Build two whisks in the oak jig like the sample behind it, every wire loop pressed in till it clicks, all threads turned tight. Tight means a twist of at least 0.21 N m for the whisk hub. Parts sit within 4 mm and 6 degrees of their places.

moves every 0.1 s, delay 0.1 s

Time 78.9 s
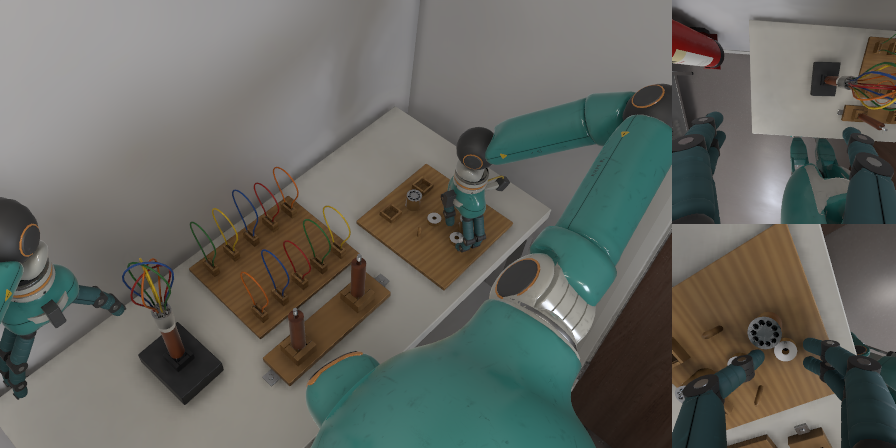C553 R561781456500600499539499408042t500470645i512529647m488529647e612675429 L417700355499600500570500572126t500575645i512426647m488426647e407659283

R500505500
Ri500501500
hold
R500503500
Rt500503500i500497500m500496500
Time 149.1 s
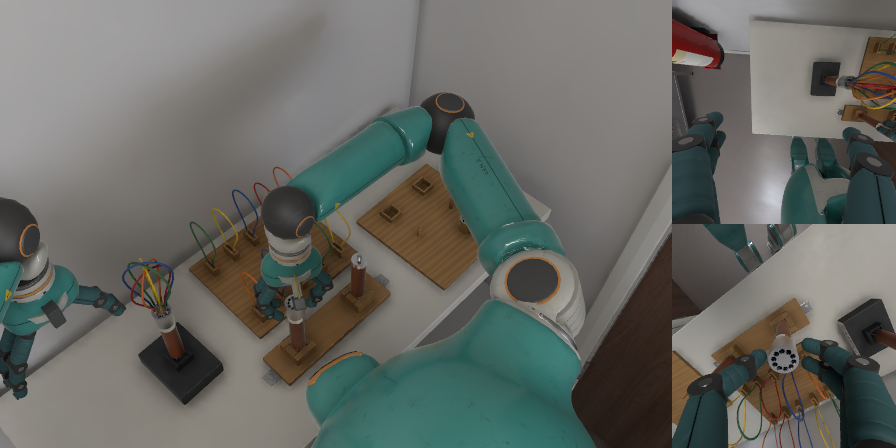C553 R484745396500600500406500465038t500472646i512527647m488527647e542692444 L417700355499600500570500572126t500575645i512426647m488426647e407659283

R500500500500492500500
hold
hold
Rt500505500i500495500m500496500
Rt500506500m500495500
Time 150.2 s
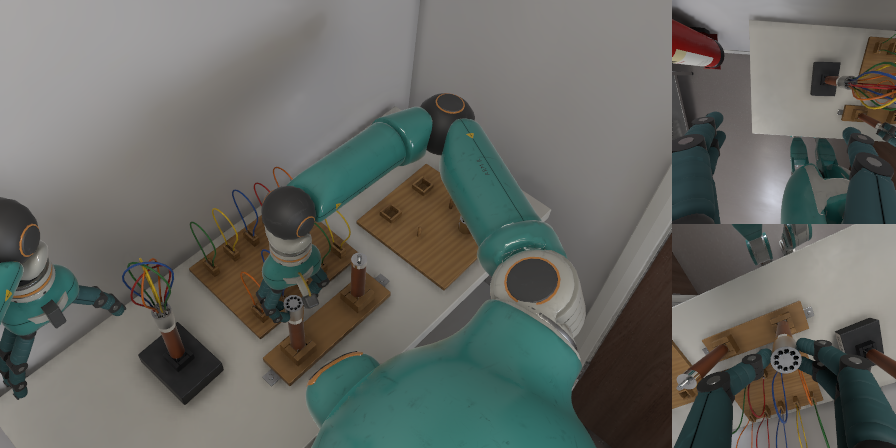C553 R484745396500600499411500455024t500480646i512521647m488520647e542692444 L417700355499600500570500572126t500575645i512426647m488426647e407659283

Rt500523490i500482494m500485494
Rt500529485i500477490m500479491
R500499500500502500500t500528486i500477491
R500499500500513500500
R499499500500527500500
R499499500500540500500
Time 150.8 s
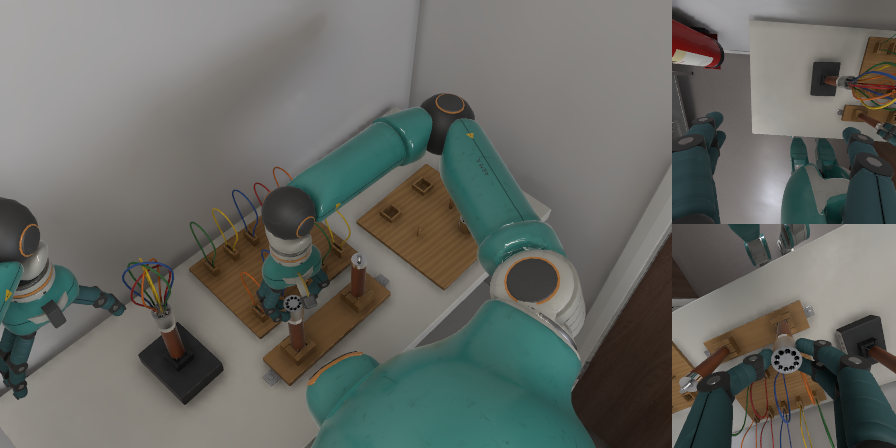C553 R484745396500600500405500468021t500482645i512520647m488519646e541692444 L417700355499600500570500572126t500575645i512426647m488426647e407659283

R500500500499549500500
R500500500499553500500
R500499500499553500500e500496500
R500499500500553500500
R500500500500554500500
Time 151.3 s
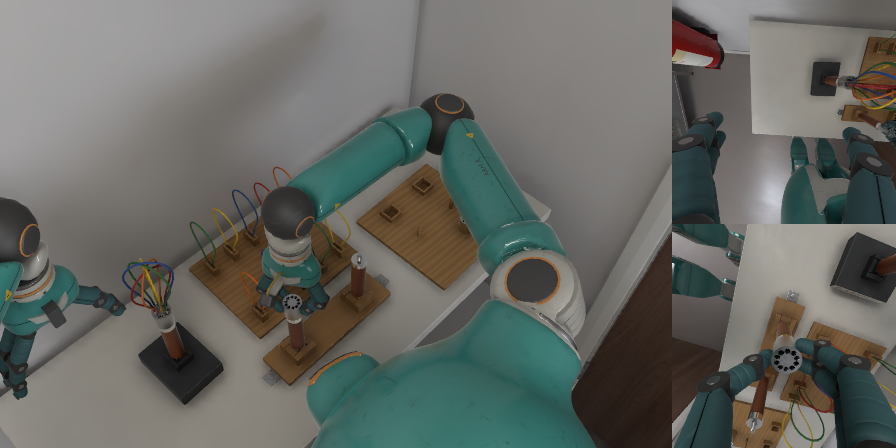C553 R484745396500600499417501555021t500482645i512520647m488519646e541691444 L417700355499600500570500572126t500575645i512426647m488426647e407659283

R500500500499554500500
R500500500499554500500
R500500500500554500500
R500500500500553500500e500496500
R500500500499553500500
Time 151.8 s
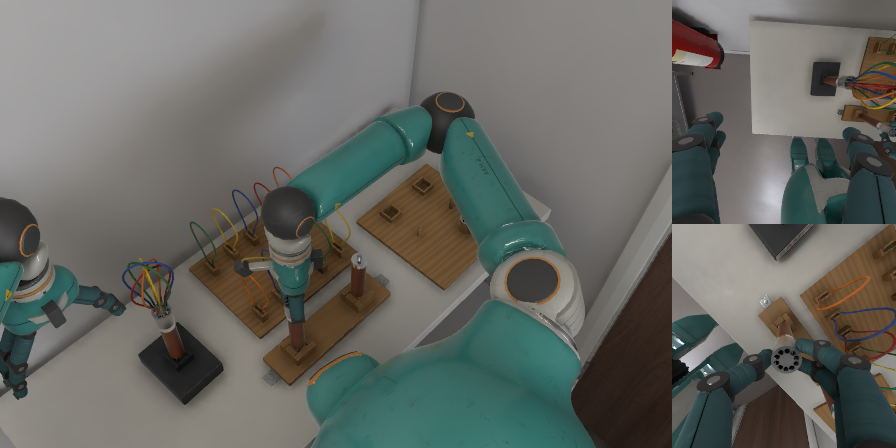C553 R484745396500600500502500600021t500482645i512520647m488519646e541691444 L417700355499600500570500572126t500575645i512426647m488426647e407659283

R500500500499554500500
R500500500499554500500
R500499500500554500500
R500500500500554500500
R500500500499554500500e500496500
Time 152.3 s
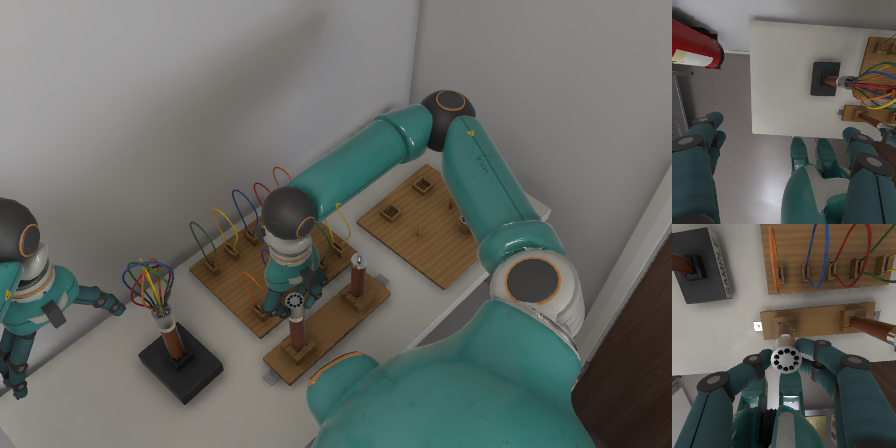C553 R484745396500600500586500552021t500482645i512520647m488519646e541691444 L417700355499600500570500572126t500575645i512426647m488426647e407659283

R500500500499554500500
R500499500499554500500
R500499500499553500500
R500500500499553500500
R500500500500554500500
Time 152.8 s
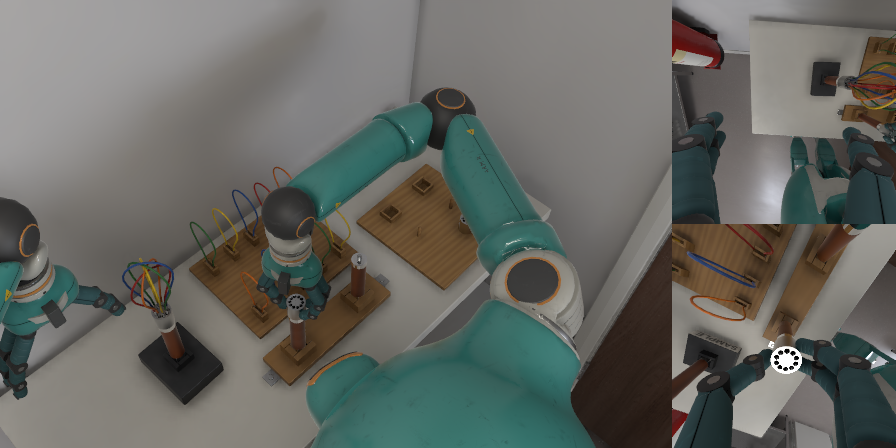C553 R484745396500600499590500457021t500482645i512520647m488519646e542690444 L417700355499600500570500572126t500575645i512426647m488426647e406659283

R500500500500554500500e500495499
R500499500499554500500
R500499500499553500500
R500500500499548500500
R500500500500540500500
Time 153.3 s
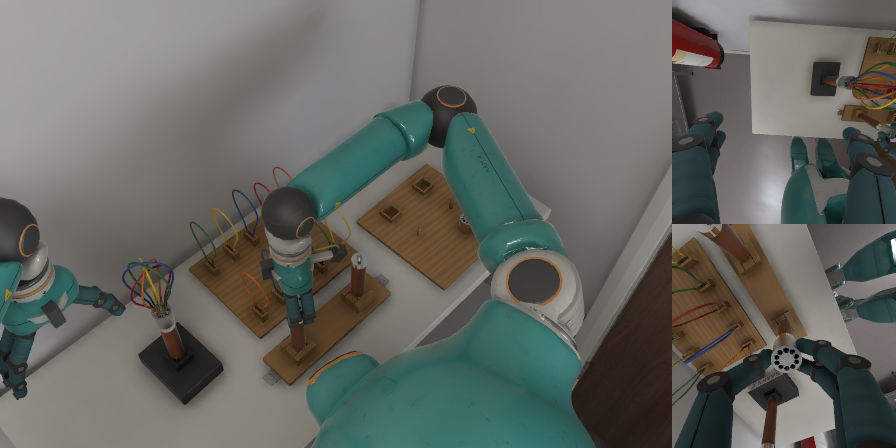C553 R484745396500600500514499401020t500482645i512520647m488517646e542688444 L417700355499600500570500572126t500575645i512426647m488426647e407659283

R500500500500529500500i500476490m500483493
R500500499500519500500
R501500500500509500500
R500500500
hold
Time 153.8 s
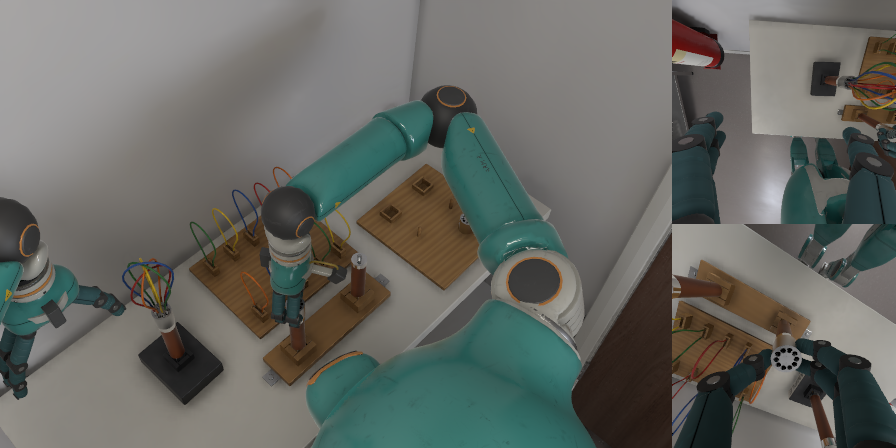C553 R484745396500600499477499403020t500482645i512520646m488517645e542688444 L417700355499600500570500572126t500575645i512426647m488426647e407659283

hold
R500500499500508500500
R500500499500514500500
R500500500500513500500
R500500500500509500500
hold
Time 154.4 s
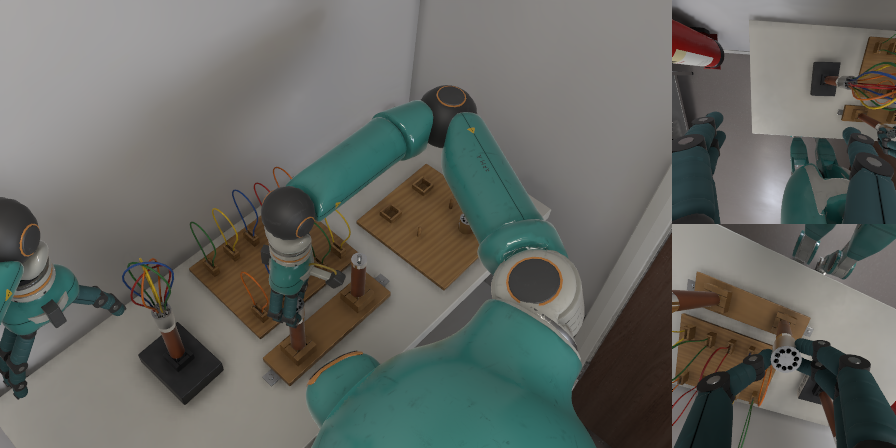C553 R484745396500600500463500407020t500482645i512519646m488518646e542688444 L417700355499600500570500572126t500575645i512426647m488426647e407659283

R500500499500503500500t500526487i500479491m500481492
hold
hold
Rt500520491i500484494m500485495
Rt500507498i500494499m500495499
Rt500499500i500501500m500501500
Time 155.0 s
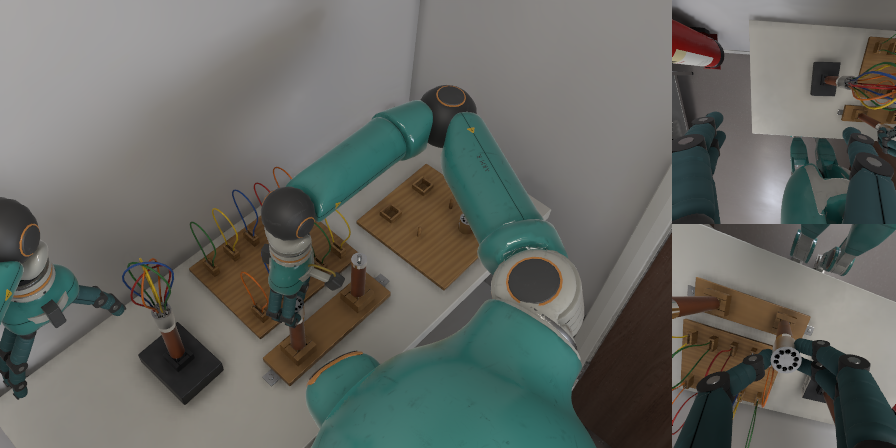C553 R484745396500600500460500408021t500481645i512519646m488518646e542688444 L417700355499600500570500572126t500575645i512426647m488426647e407659282

Rt500498500i500502500m500502500
Rt500498500i500503500m500503500
Rt500497500i500504500m500504500
Rt500489499i500511499m500510500
Rt500489500i500509500
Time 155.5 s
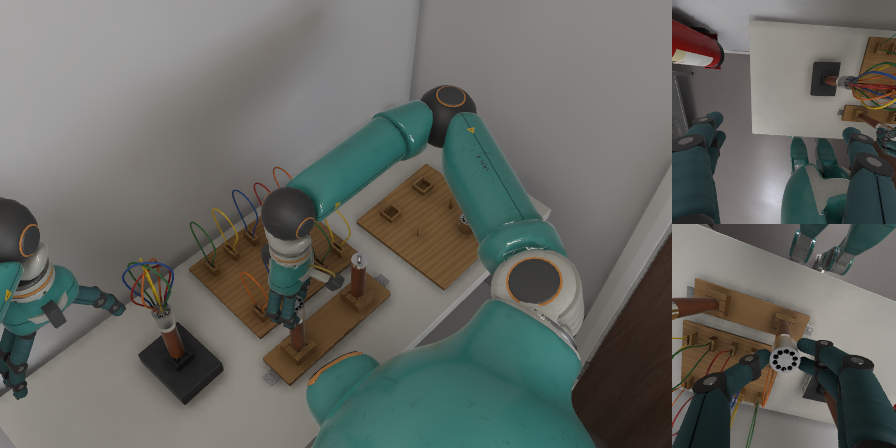C553 R484745396500600500460500409033t500474646i512525647m488524646e542688444 L417700355499600500570500572126t500575645i512426647m488426647e407659283

Rt500493500
Rt500498500
hold
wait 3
R500498501
R500487501
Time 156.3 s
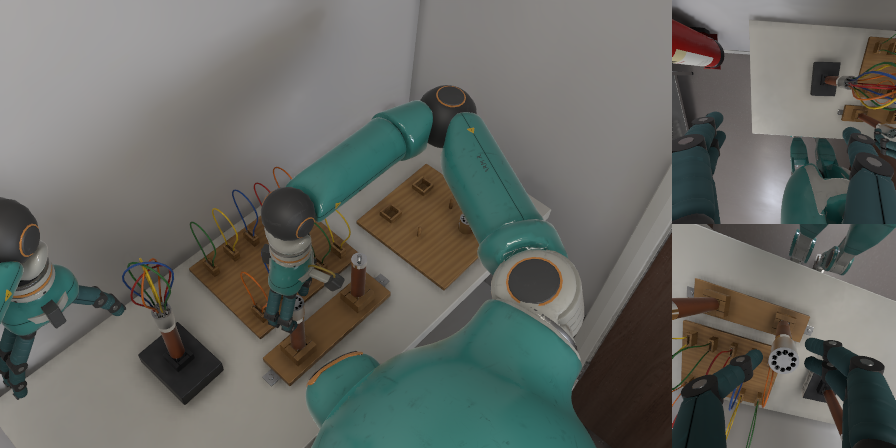C553 R484745396500600500459500409046t500468645i512531647m488530646e542688444 L417700355499600500570500572126t500575645i512426647m488426647e407659282

R502476502500498500500
R511477509500487500500
R522485517500474500500
R531494525501464500500e544494508
R537502530501458500500e553498506
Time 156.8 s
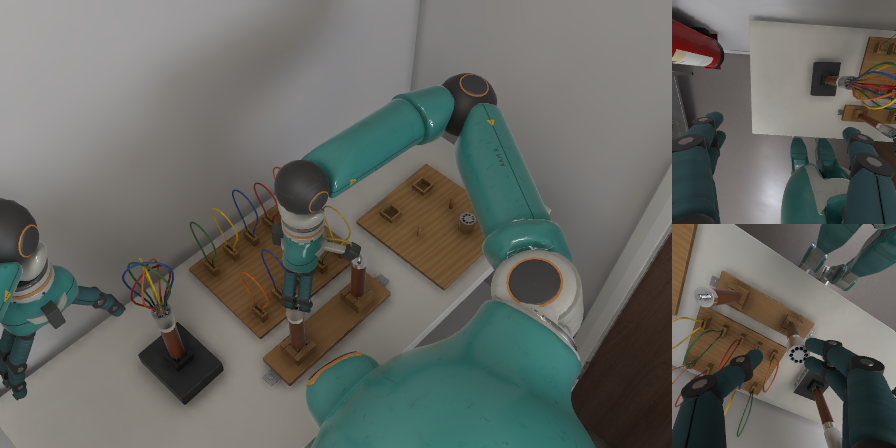C553 R493736403500600500492500400046t500468645i512531647m488530646e554683446 L416700355499600500570500572126t500575645i512426647m488426647e407659282

R539507531501455500500e555499501
R538508531501455499500
R538509531501455499500
R538511532501454499500
R538513531501454500500
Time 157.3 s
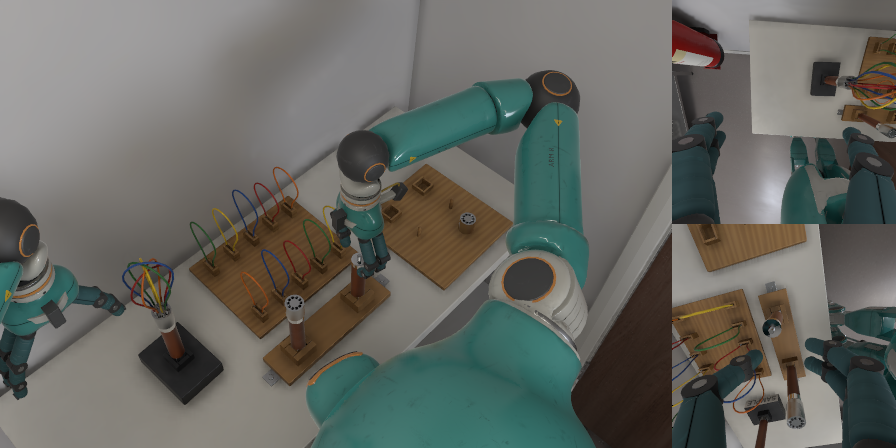C553 R513740420500600500569500427046t500468645i512531647m488530646e584681444 L417700355499600500570500572126t500575645i512426647m488426647e407659282

R538515531500454500500
R538517531501455499500
R538520532501455499500
R538521532501454500500
R539521531501454500500
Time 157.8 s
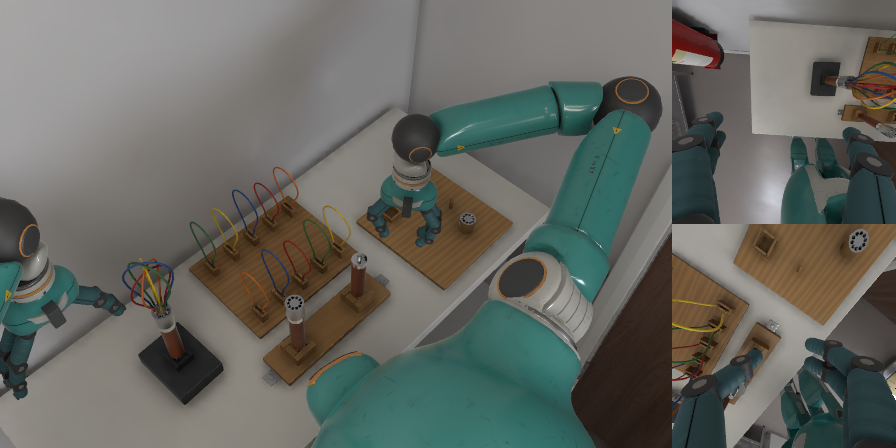C553 R534750437500600499600500503046t500468645i512531647m488530646e607674433 L417700355499600500570500572126t500575645i512426647m488426647e407659282

R538521531501454500500
R538522531501454500500
R536521530501456500500
R534519528501459499500
R530517524501464499500
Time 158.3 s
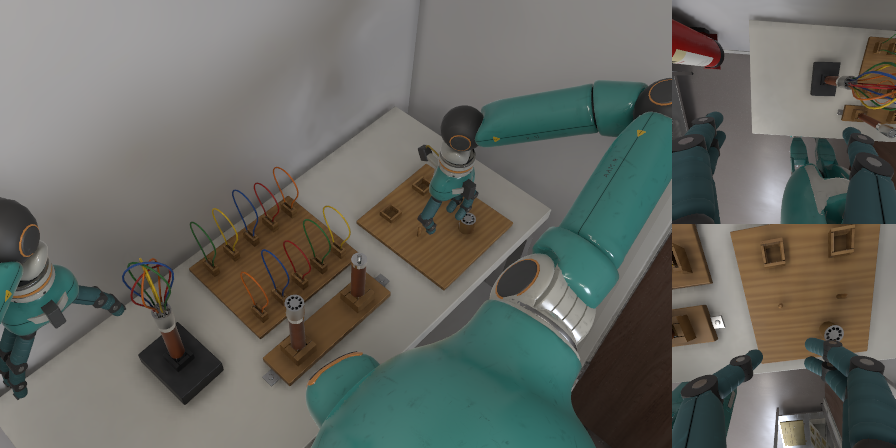C553 R554762453500600500567500575046t500468645i512531647m488530646e614668425 L417700355499600500570500572126t500575645i512426647m488426647e407659283

R526515521500469500500
R521511517500475500500
R516509513501480500500
R510506509501487500500
R506504505500492499500
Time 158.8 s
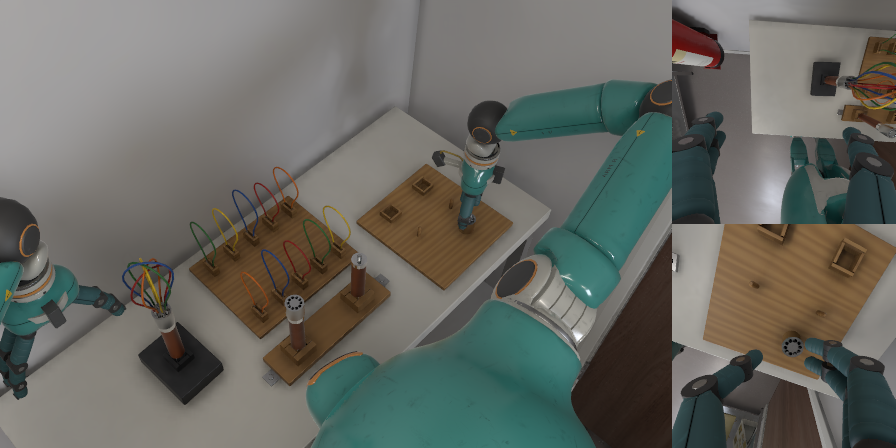C553 R565768461500600500530500595046t500468645i512531647m488530646e615668424 L417700355499600500570500572126t500575645i512426647m488426647e407659283

hold
R501500500500499500500
R500500500
R500500500
hold
hold
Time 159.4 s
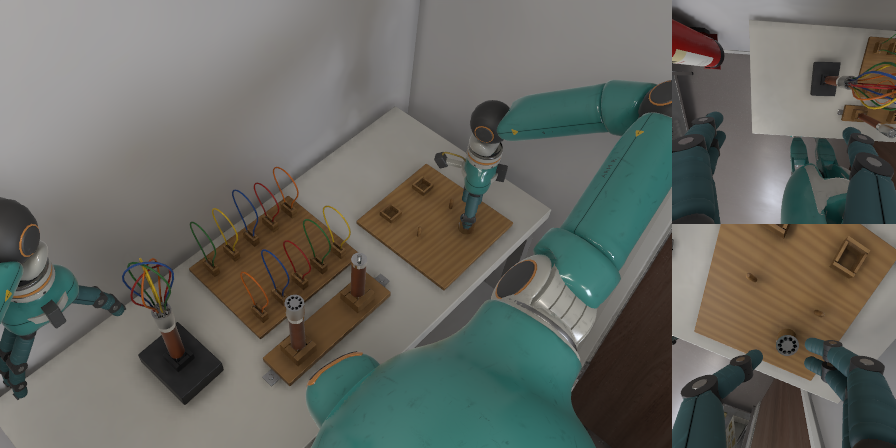C553 R566768462500600500526500596046t500468645i512531647m488530646e615668424 L417700355499600500570500572126t500575645i512426647m488426647e407659283

R500509501
R501518501
R501520501
R501516501
R500512500
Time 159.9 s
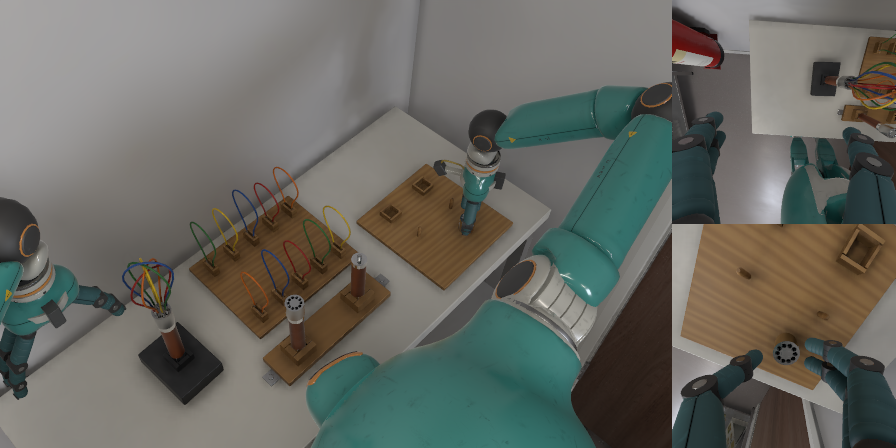C553 R566775462500600499526501596046t500468645i512531647m488530646e614672427 L417700355499600500570500572126t500575645i512426647m488426647e407659283

R500509500
hold
hold
hold
Rt500505500i500495500m500496500
hold
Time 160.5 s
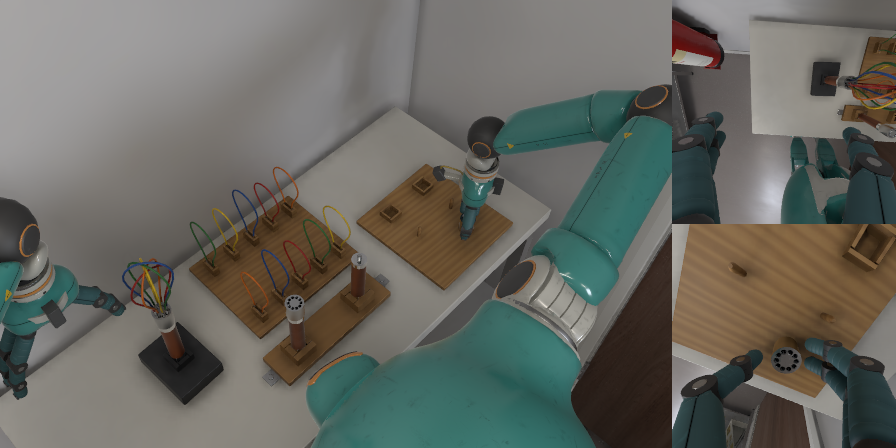C553 R566778462500600500526500596044t500469645i512530647m488530646e613673428 L417700355499600500570500572126t500575645i512426647m488426647e407659283

Rt500505500i500495500m500496500
Rt500505500i500495500m500496500
Rt500505500i500495500m500496500
Rt500505500i500495500m500496500
Rt500505500i500495500m500496500
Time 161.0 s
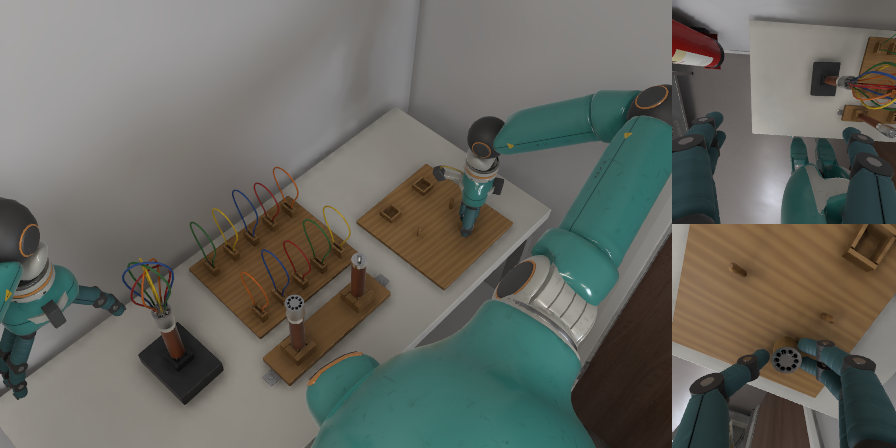C553 R566778462500600500526500596029t500477645i512522647m488523646e613673428 L417700355499600500570500572126t500575645i512426647m488426647e407659283

Rt500505500i500495500m500496500
Rt500505500i500495500m500496500
Rt500501499i500499499m500500501
Rt500507498i500495498m500496499
Rt500513495i500490496m500491497
Rt500516494i500487496m500488496
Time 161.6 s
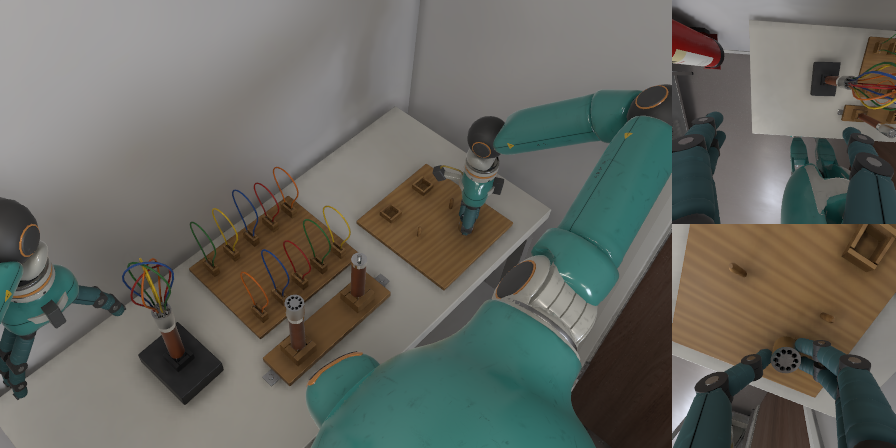C553 R566778462500600500526500596023t500480645i512520647m488521647e613673428 L417700355499600500570500572126t500575645i512426647m488426647e407659283

Ri500487496
R500497500t500515494i500486496m500488496
R500492500
R497483498500498500500
R492476494500494500500
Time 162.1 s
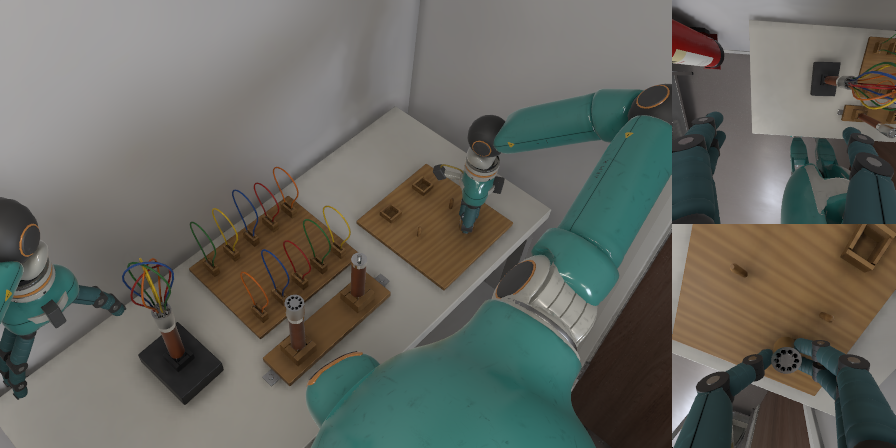C553 R566774462500600500525500597021t500481645i512519647m488520646e614671426 L417700355499600500570500572126t500575645i512426647m488426647e407659283

R483473488500487500500
R472474481500478500500
R465476477500473500500
R464476476500472500500
R463476476500471500500
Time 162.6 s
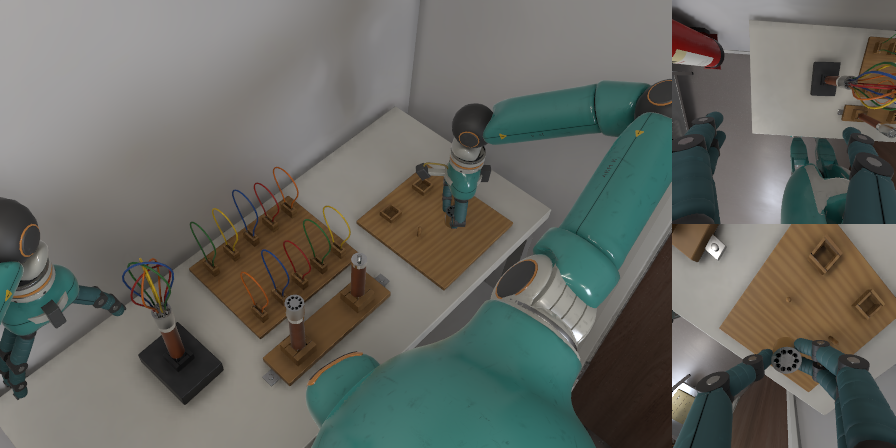C553 R553762454500600500491500600021t500481645i512519647m488520646e613669426 L417700355499600500570500572126t500575645i512426647m488426647e407659283

R463476475500471500500
R463476475500472500500e484511515
R463476475500472500500e479511517
R464476476500472500500e476511518
R465478476499472500500e472513519
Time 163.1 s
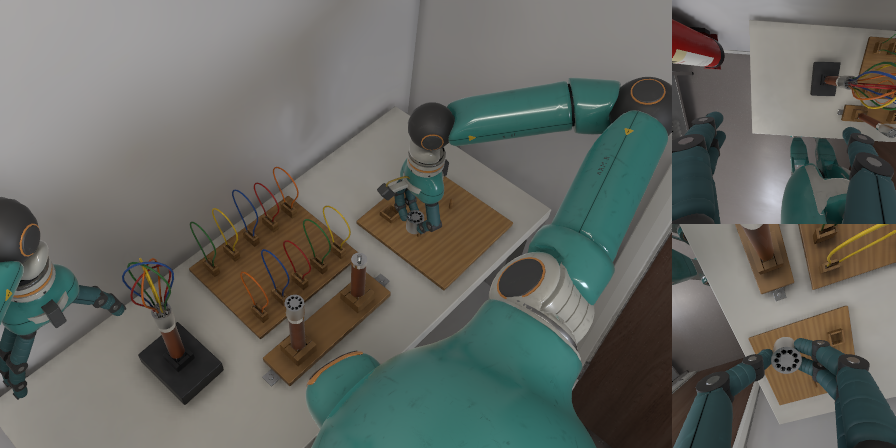C553 R533748440500600500441500581021t500481645i512519647m488520646e604675434 L417700355499600500570500572126t500575645i512426647m488426647e407659283

R467478478500475500500e471509517
R472483480500478500500e471509515
R476483485500482501500
R482494486499485499500
R487496492500490500500
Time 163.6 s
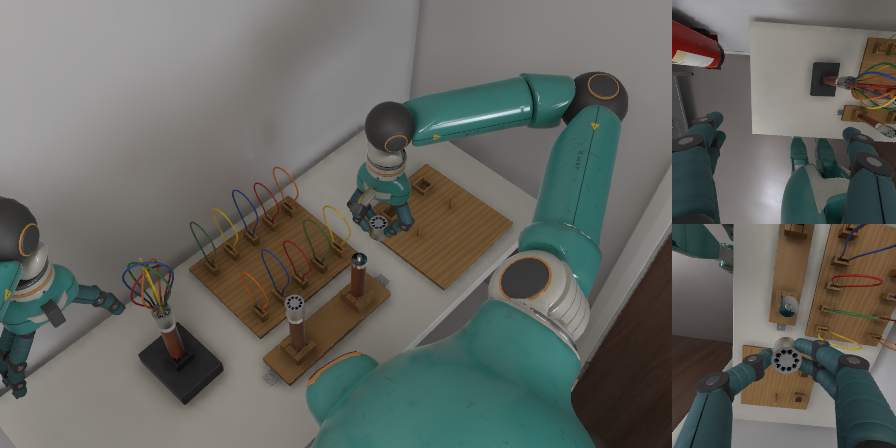C553 R517739430500600500413500550021t500481645i512519647m488520646e590680442 L417700354500600500570500572126t500575645i512426647m488426647e406659283

R494503496
R498505499500499500500
R500504500
hold
hold
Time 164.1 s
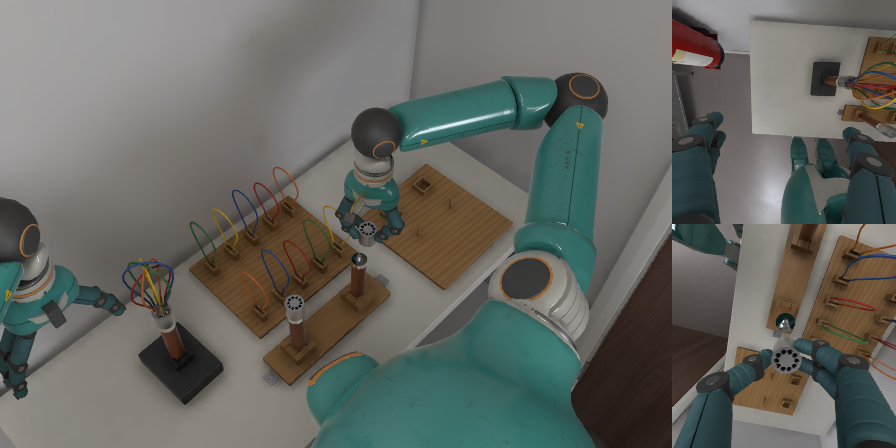C553 R515740428500600500410500544021t500481645i512519647m488520646e588681443 L417700355499600500570500572126t500575645i512426647m488426647e407659283

hold
hold
R498500496
R495501491
R494502489
R494502490
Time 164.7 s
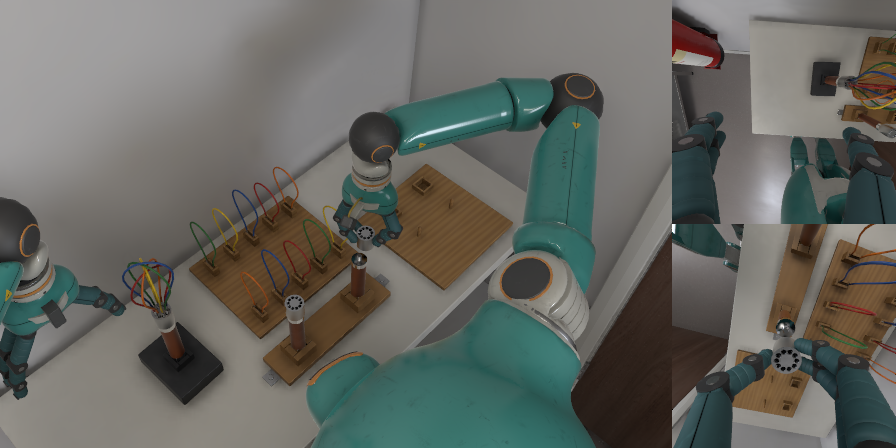C553 R513740425500600500410500544021t500481645i512519647m488520646e585682444 L417700355499600500570500572126t500575645i512426647m488426647e406659283

R495502491
R496502493
R498502496
R499503498
R500504499
